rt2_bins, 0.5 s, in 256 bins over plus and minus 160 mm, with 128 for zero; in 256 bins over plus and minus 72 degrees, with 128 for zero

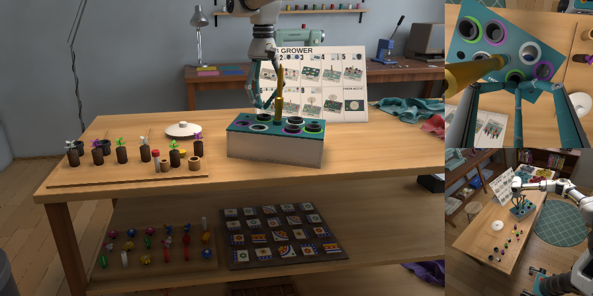R 606 -517 129, 0 0 -100, 44 90 0, 4, tips 0 -13 194, 6 2 192, -6 2 192. Base. Camera -301 -303 408, 91 -9 -41, -11 -99 -2

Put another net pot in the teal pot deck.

0 149 213 122 128 128 128 174 128 128 128 128 128 128 128 128 128 128 128 128
